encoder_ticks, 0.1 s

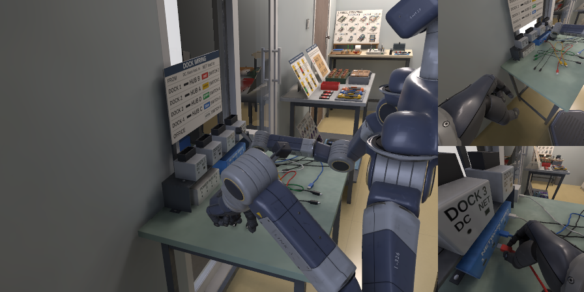R joints 35 46 -45 56 -12 -65 111, 669 -438 33, 56 0 -83, 0 -100 0, 3, tips 17 33 124, 16 58 126, 7 45 62, -10 43 55, -22 42 51. L joints 84 63 -48 109 99 -101 3, 364 301 273, -16 -34 -93, -91 42 0, 14, tips 15 -26 124, 16 -68 126, 6 -43 74, -10 -41 66, -21 -39 59. Torso joints 551. Base. Camera 119 891 714, 41 -83 -38, -90 -42 -6
2445,2568,1542,2683,1917,1308,3314,3,17,33,124,16,58,126,7,45,62,-10,43,55,-22,42,51,3002,2760,1504,3286,3175,897,2081,14,15,-26,124,16,-68,126,6,-43,74,-10,-41,66,-21,-39,59,551,0,0,2048

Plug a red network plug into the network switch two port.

2439,2572,1532,2671,1900,1320,3313,0,17,46,120,18,44,121,7,45,62,-10,43,56,-21,41,51,3002,2760,1504,3285,3175,897,2081,14,15,-27,124,15,-68,126,6,-43,74,-10,-41,65,-21,-39,59,551,0,0,2048
